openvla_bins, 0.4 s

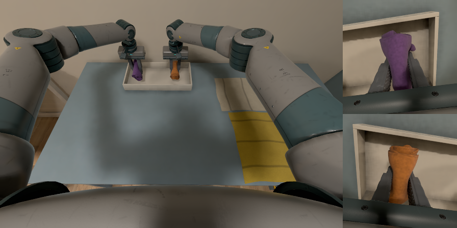R 21 -258 843, 0 42 91, -100 -1 0, 28. L -203 -259 843, 0 42 91, -100 0 0, 30. Base. Head 0 58. Camera 1484, 0 -53 -85

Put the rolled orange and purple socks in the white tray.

128 138 143 128 128 128 53 129 138 143 128 128 128 58 128 128 128 128 128
